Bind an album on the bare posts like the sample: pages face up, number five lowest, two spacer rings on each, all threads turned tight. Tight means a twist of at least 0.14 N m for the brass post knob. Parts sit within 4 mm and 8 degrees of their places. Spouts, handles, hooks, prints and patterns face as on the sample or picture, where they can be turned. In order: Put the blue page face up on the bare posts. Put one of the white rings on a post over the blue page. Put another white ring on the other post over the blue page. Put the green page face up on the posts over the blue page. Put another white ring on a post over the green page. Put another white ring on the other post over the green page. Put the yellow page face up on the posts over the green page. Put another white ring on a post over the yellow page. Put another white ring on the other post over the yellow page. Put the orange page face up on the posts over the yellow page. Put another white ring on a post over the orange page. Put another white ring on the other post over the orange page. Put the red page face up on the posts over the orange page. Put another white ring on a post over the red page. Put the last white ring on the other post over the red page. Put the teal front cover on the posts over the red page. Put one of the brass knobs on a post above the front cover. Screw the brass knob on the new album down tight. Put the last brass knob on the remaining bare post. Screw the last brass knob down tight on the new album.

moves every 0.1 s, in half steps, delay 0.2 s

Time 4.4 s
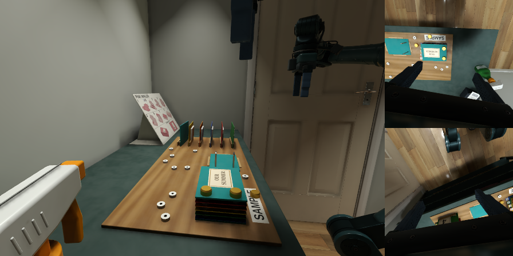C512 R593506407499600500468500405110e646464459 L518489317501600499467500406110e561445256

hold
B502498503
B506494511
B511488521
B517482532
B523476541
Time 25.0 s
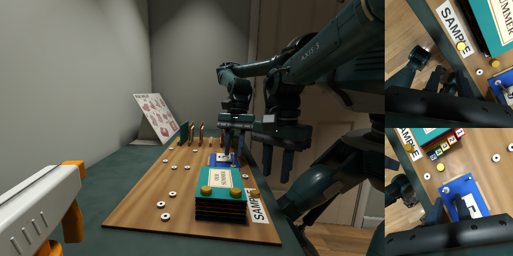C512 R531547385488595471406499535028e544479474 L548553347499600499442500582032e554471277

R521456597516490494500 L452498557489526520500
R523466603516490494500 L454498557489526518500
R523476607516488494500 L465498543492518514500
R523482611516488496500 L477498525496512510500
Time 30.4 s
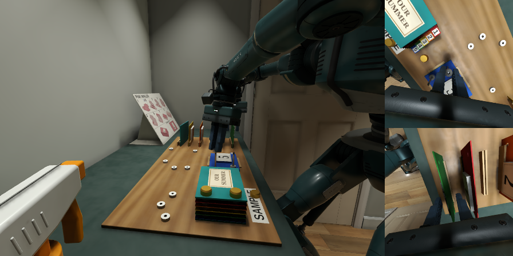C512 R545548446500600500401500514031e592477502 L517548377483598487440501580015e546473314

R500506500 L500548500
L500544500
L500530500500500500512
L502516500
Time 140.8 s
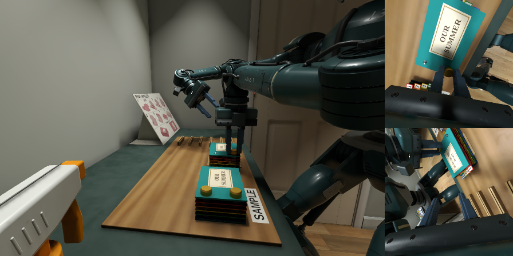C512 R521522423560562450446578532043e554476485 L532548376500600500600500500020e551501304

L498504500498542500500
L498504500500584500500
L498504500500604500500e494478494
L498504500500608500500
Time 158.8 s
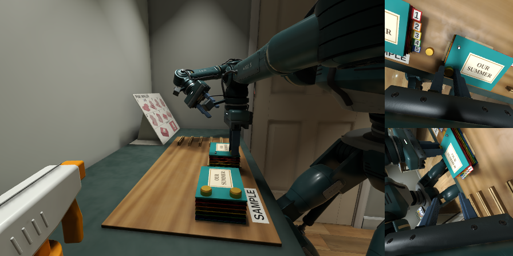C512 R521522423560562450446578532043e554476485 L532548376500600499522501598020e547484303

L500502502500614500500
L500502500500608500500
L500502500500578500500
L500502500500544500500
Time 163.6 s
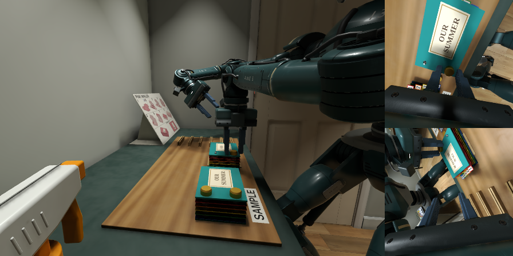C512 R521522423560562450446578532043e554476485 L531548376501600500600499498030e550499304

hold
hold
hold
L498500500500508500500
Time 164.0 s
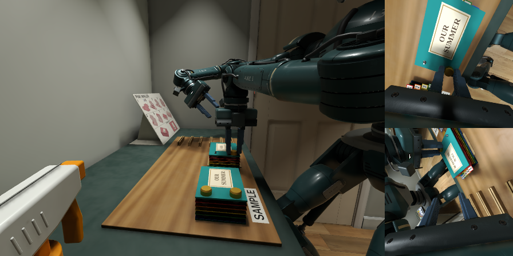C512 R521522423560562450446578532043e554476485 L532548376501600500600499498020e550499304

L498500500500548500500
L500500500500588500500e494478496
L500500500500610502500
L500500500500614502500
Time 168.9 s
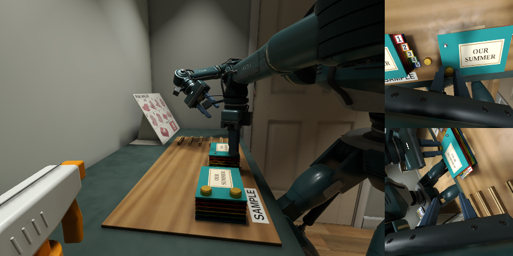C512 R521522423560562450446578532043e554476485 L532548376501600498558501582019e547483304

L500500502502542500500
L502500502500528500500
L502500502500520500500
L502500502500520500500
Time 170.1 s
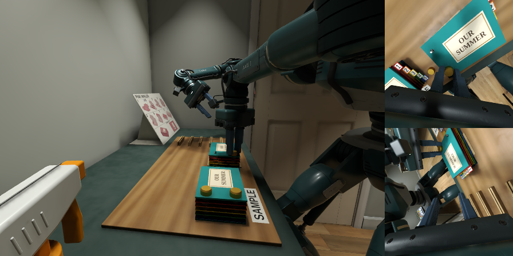C512 R521522423560562450446578532043e554475485 L532548376500600499587500548025e547482304

hold
hold
L500496498
L500490498
L498478500
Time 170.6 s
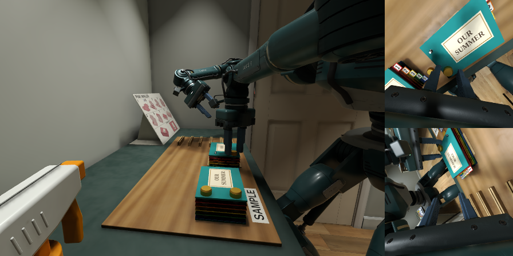C512 R521522423560562450446578532043e554475485 L532548376500600499588500548034e547482303

L500472500
L500474500
L500480500500492500500
L500490500500454500500
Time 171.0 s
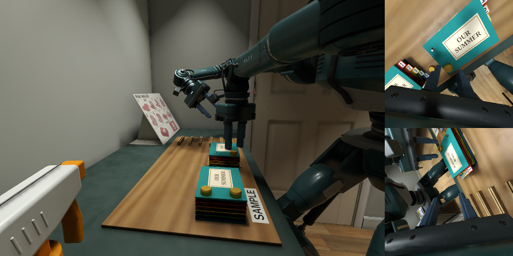C512 R521522423560562450446578532043e554475485 L532543376500600499588500548034e547479303

L500498500500414500500e500498500
L500500500500394498500
L500500500500390500500
L500502500498388500500e500502500
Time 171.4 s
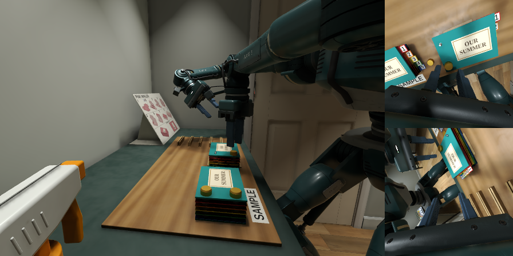C512 R521522423560562450446578532043e554475485 L532541376501600499552500585034e547479303

L500500500498388500500
L500498500500390500500
L500500500500390500500e500502500
L500502500500390500500
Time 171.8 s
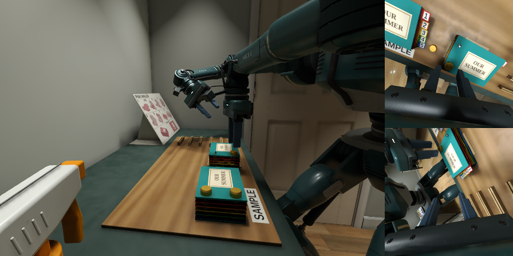C512 R521522423560562450446578532043e554476485 L532541376501600499474501597034e547480303

L500500502500390500500
L500500500500390500500
L500500500500388500500e500500500
L500500500498388500500
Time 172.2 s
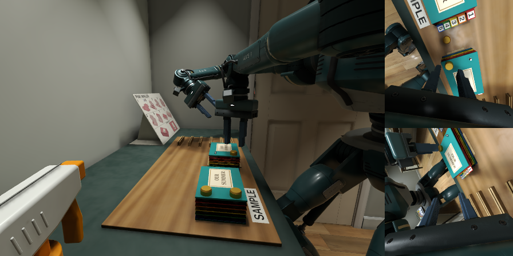C512 R521522423560562450446578532043e554476485 L532542376501600499412501548034e547481303

L500500500498390500500
L500500500500390502500
L500500498500390502500
L500500500500388500500e500502500
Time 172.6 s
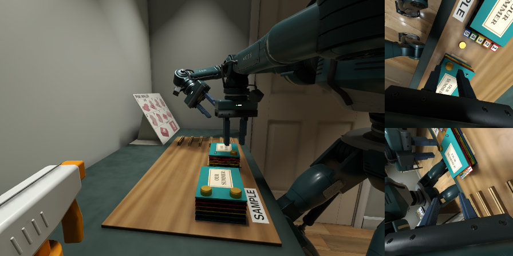C512 R521522423560562450446578532043e554476485 L532542376500600499405500469034e547482303

L500500500500388500500
L500500500500390500500
L500500500500390500500
L498500500500388500500e500504502
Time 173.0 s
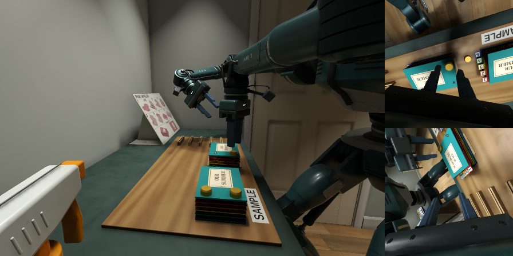C512 R521522423560562450446578532043e554476485 L532542376501600499457499410034e547483303

L500500500500390500500
L500500500500390500500
L500498498500394500500
L496488490500424500500
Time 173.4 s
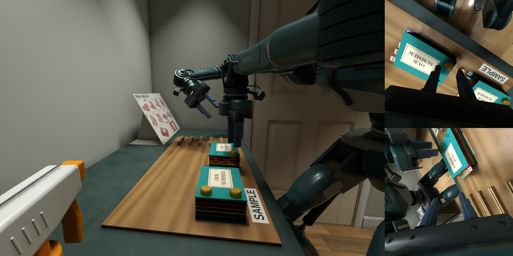C512 R521522423560562450446578532043e554476485 L532542376501600499535499406034e547485303

L493482482500454502503
L491492474500468502500
L489510468500466500500e505500474
L487532466500464500500
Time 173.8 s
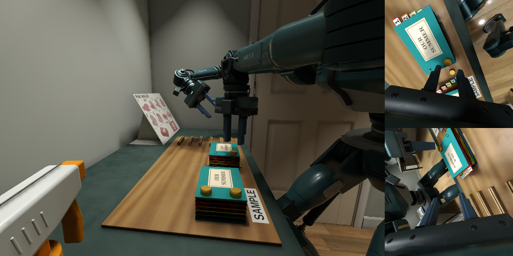C512 R521522423560562450446578532043e554476485 L530539372500600499571499430037e548485300

L487544468500464500500
L489548470500466500500
L489544470500468500500
L493534478500476500500
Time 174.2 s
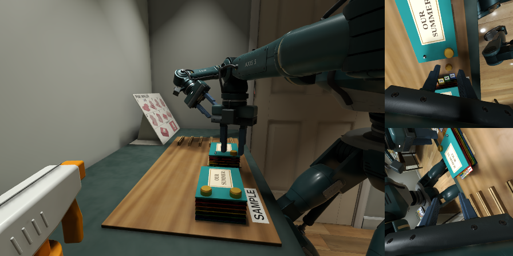C512 R521522423560562450446578532043e554476485 L528547365500600499587499451037e549489294

L494520488500486502500
L498510496
L500504498500498500500
hold
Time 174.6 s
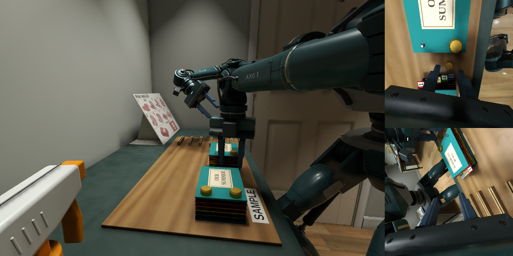C512 R521522423560562450446578532043e554476485 L526552362500600499592500462037e551492292

hold
L500506500
L500516500
L500528500500502500500
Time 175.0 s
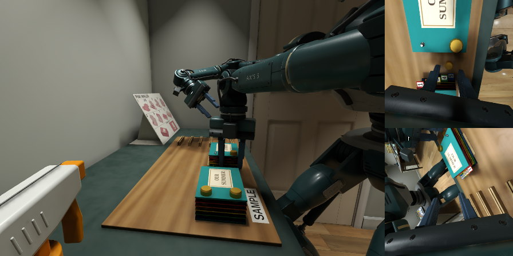C512 R521522423560562450446578532043e554476485 L527553362500600499593500462037e551492292

L500534500
L500530502
L500518500
L500508500
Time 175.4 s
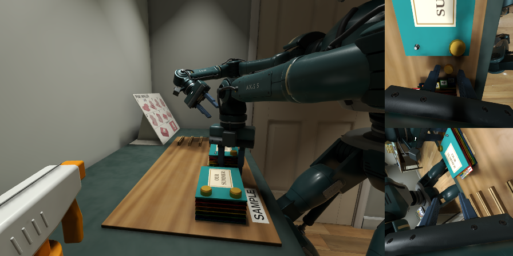C512 R521522423560562450446578532043e554476485 L526559362500600499592499461037e551496292

hold
hold
L500500500500500500474
hold
hold
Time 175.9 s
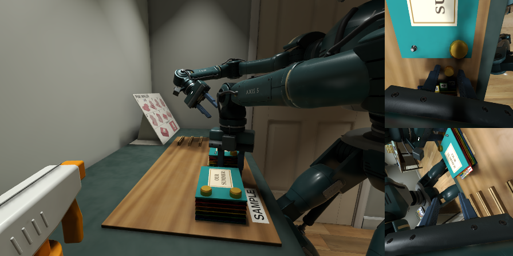C512 R521522423560562450446578532043e554476485 L526560362500600499592500461037e552496292

hold
hold
hold
L500496500
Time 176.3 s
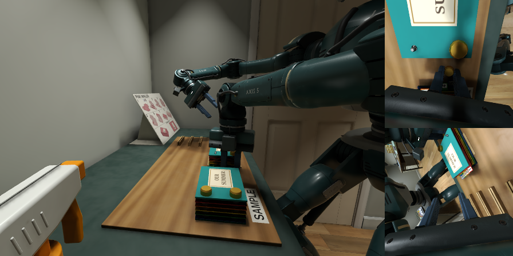C512 R521522423560562450446578532043e554476485 L526560362500600499592500461020e552496292

L500480500500492500500
L498458504500484500500e494476500
L492444514500474500500e490470510
L481440525500468500500e487472524
L469454539500468500500e485480544
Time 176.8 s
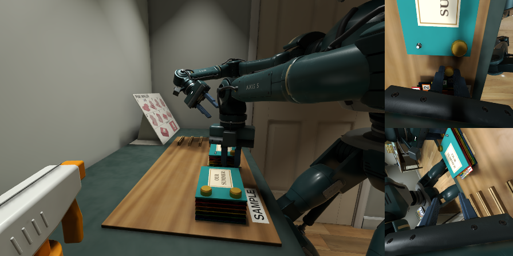C512 R521522423560562450446578532043e554475485 L526554363500600499595500469020e550492293

L461468547500472500500e484482558
L467484541500478500500
L477490527500486500500
L490496512
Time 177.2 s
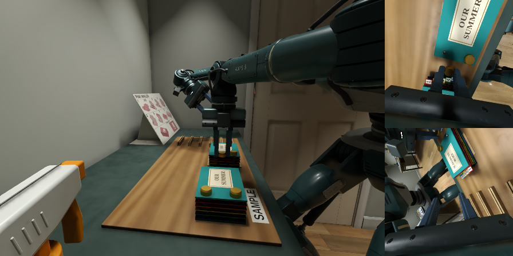C512 R521522423560562450446578532043e554476485 L519546371501600499600499491020e548489303

L496498504500498502500
hold
hold
L502500502500496500500
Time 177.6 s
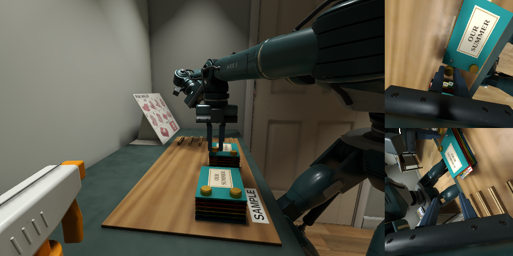C512 R521522423560562450446578532043e554476485 L517545374500600499600500495020e547488305

L502502506500490500500
L504502514500482500500
L505504518500476500500
L504506516502480500500
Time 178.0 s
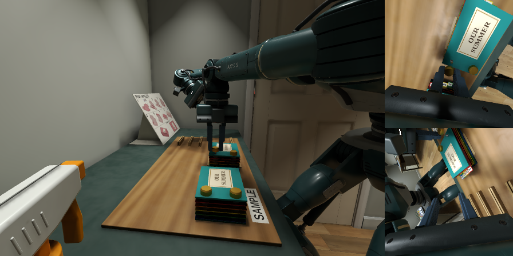C512 R521522423560562450446578532043e554476485 L518545374500600499600500500020e547489306

L502508510502488500500
L500510504500494500500
L500510502
hold
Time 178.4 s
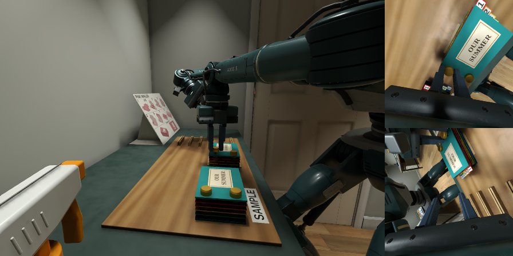C512 R521522423560562450446578532043e554476485 L518546377500600500599500513020e547490308

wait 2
L500500500
L500502500
L500504500
L500506500500508500500
L500506500500544500500
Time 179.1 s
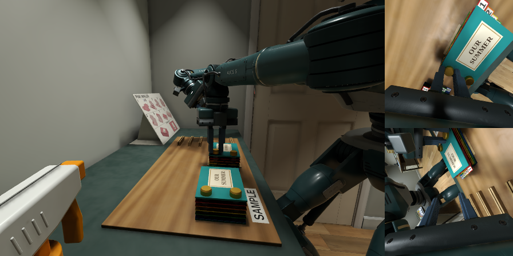C512 R521522423560562450446578532043e554476485 L518548378500600499599500513020e547491309

L500506500500582500500
L500506500500602500500e498490498
L502506500500608500500
L502506500500610500500
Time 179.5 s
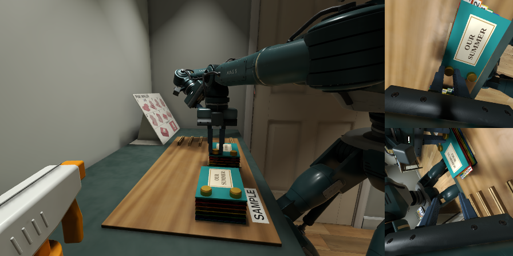C512 R521522423560562450446578532043e554476485 L518548378500600499597500474020e547489309

L502506500500610500500e498490500
L502506500500610500500
L502506500498608500500
L502506498498608500500
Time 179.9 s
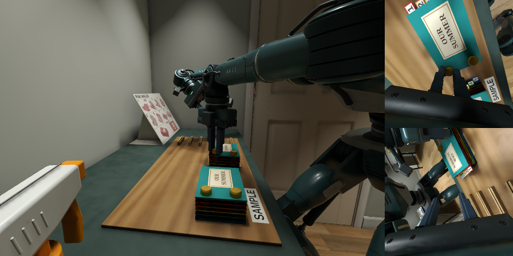C512 R521522423560562450446578532043e554476485 L518548378500600500550500413020e547487308

L504506498498608500500e498492502
L504506498498610500500
L504506498498608498500
L502506498498608498500
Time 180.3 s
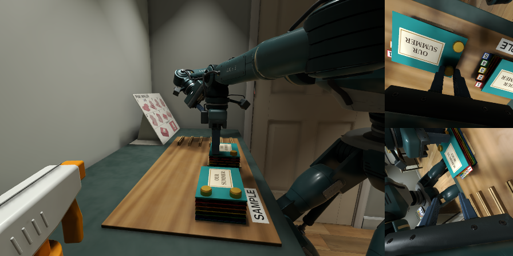C512 R521522423560562450446578532043e554476485 L518548378499600500474500403020e547486308

L502506498498608500500e498492504
L502506496498610500500
L502506496498610500500
L502506496498608500500
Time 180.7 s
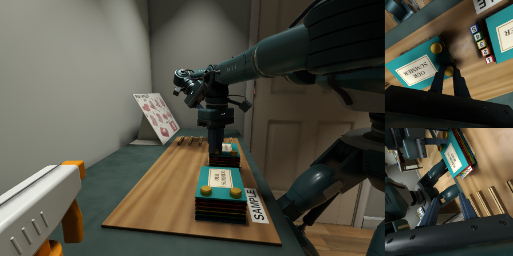C512 R521522423560562450446578532043e554476485 L518548378500600500414500450020e546484308

L500506496498608500500e498494504
L500506496498610500500
L500506496498608502500
L500506496498608502500
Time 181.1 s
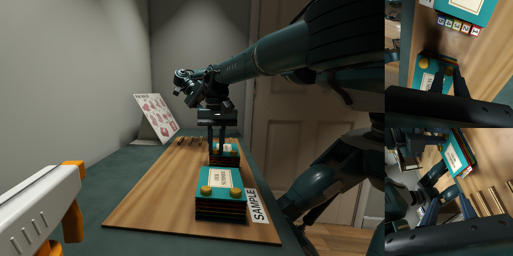C512 R521522423560562450446578532043e554476485 L518548378500600500403500526020e546484309

L500506496498608502500e498494504
L498506498498610500500
L498506498498610500500
L498506498498608500500
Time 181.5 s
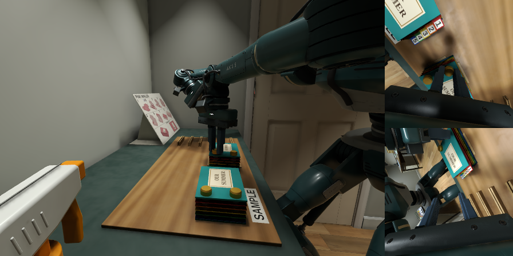C512 R521522423560562450446578532043e554476485 L519548378500600500450500586020e546483309

L498506498500608502500e500496498
L498506498500612502500
L498504500500614500500
L498504500498612500500e500496502
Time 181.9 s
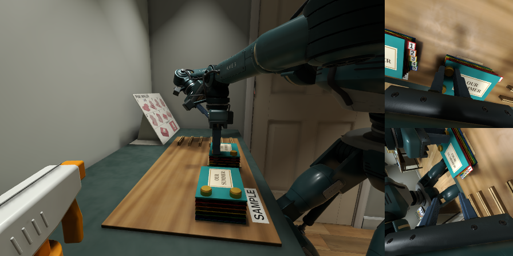C512 R521521423560562450446578532043e554475485 L519548378500600500526500597020e546482309

L500504500498606500500
L500502500500568500500
L500502500500528500500
hold
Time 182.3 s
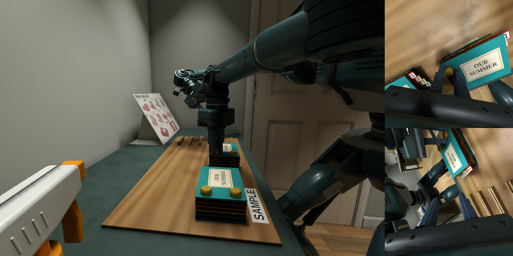C512 R521522423560562450446578532043e554476485 L518548377500600499585500552020e546481309

hold
L500504500500500500511
hold
hold
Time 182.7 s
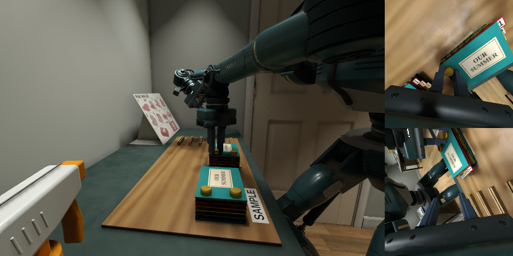C512 R521522423560562450446578532043e554476485 L518548377500600499588500547020e546481309

hold
L500498502500492500500
L500498502500456500500
L500500500500416500500e500498500
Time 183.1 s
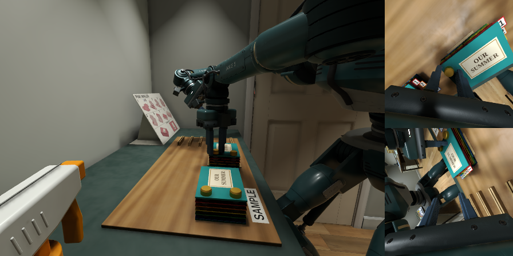C512 R521522423560562450446578532043e554476485 L518548377500600499588500548031e546482309

L500500498500396500500
L500500500500392500500
L500500500500392500500
L500500500500392500500e500500500
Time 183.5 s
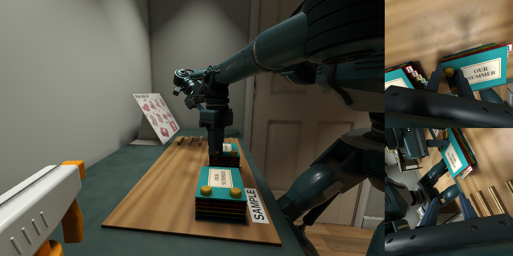C512 R521522423560562450446578532043e554475485 L518548377500600499546500589031e546482309

L500500500500392502500
L500500500500392502500
L500500500500392500500e500502500
L500498500500390500500
